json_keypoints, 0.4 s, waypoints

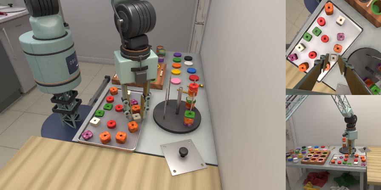R 655 -476 902, 0 1 -100, 87 49 0, 42. Camera 768 -981 1365, -14 79 -59, 98 18 1
{"arm": {"points": [655.0, -476.2, 1021.7, 627.6, -490.6, 901.7, 681.5, -460.4, 901.7]}}

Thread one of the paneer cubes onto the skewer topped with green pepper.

{"arm": {"points": [654.2, -475.8, 1020.3, 634.9, -487.0, 900.2, 674.6, -464.2, 900.4]}}
